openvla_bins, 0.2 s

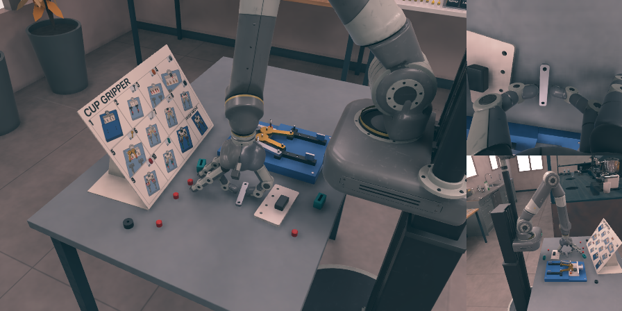R 24 99 1079, 0 79 61, -97 -16 20, 20, tips 0 -23 158, 30 125 157, 0 21 160, -30 124 157. Base. Camera 750, 0 -79 -61

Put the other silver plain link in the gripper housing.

127 129 128 128 128 128 17 128 128 128 128 128 128 128 128 128 128 128 128 128 128 128
